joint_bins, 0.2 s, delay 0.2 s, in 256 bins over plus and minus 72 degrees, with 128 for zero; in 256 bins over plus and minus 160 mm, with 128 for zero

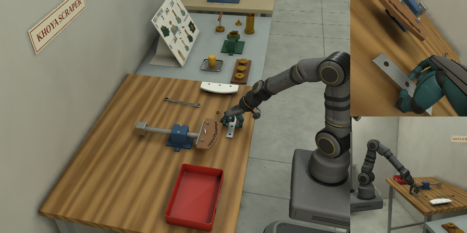R joints 37 5 8 130 56 22 -78, 430 -127 0, 0 2 -100, 100 2 0, 13, tips 14 21 91, 14 56 92, 5 37 53. Torso joints 462. Base. Camera 272 1031 1023, 25 -73 -63, -96 -28 -6

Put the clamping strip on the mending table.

128 121 127 126 116 135 141 69 127 125 128 127 132 128 128 128 128 128 128 128 128
